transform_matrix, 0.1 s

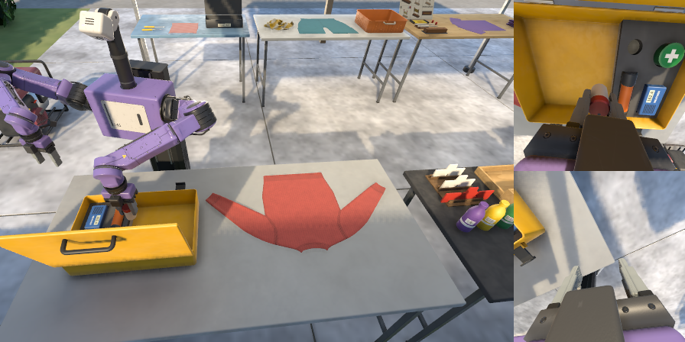R 370 -240 192, 0 0 -100, 0 -100 0, 70. L 525 187 174, -1 1 -100, 17 -99 -1, 33. Base. Camera 1060 731 999, -71 -11 -70, -18 98 3
right matrix: 1.000 0.001 0.000 0.370 0.001 -1.000 0.000 -0.240 0.000 0.000 -1.000 0.192; gripper: 0.070
left matrix: 0.986 0.166 -0.009 0.525 0.166 -0.986 0.007 0.187 -0.008 -0.009 -1.000 0.174; gripper: 0.033
base: 0.000 0.000 0.000

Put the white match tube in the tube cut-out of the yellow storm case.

right matrix: 1.000 0.001 0.000 0.369 0.001 -1.000 0.001 -0.240 0.000 -0.001 -1.000 0.192
left matrix: 0.973 0.230 0.000 0.570 0.230 -0.973 0.001 0.159 0.000 -0.001 -1.000 0.173; gripper: 0.029
